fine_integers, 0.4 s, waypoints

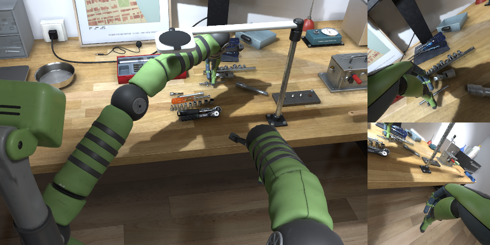R 550 -125 824, 0 0 -100, 100 0 0, 26, tips 15 21 147, 23 61 144, 6 61 143. L 855 255 827, -3 -2 -100, -71 -71 4, 26, tips 15 -23 147, 23 -63 143, 6 -64 143. Camera -140 -351 1628, 60 45 -66, 60 -80 0
55029,-12532,82443,-22199,-22218,28,2581,1529,2061,14661,2295,6149,14387,601,6134,14348,85454,25524,82739,28717,-11908,-235,2577,1489,-2263,14655,2314,-6284,14346,601,-6396,14330

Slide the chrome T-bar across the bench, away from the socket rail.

55029,-12521,82439,-22204,-22222,19,2613,1537,2025,14658,2306,6145,14418,599,6155,14357,85657,25509,82554,28761,-11797,-245,1736,1485,-2569,14657,2314,-5693,14346,596,-5710,14329
